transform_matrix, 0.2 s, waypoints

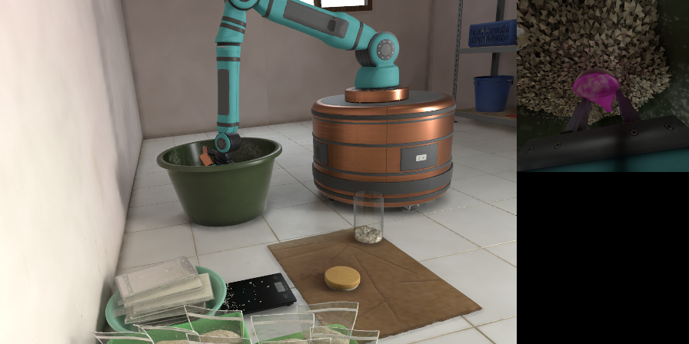R 525 -561 130, 5 -42 -90, 99 13 0, 45. Camera 1736 435 648, -81 -51 -28, -51 86 -7
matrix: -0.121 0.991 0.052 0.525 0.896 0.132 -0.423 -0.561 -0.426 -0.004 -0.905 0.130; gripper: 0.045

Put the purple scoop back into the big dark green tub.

matrix: -0.090 0.995 0.036 0.524 0.901 0.097 -0.424 -0.560 -0.425 -0.005 -0.905 0.090; gripper: 0.035
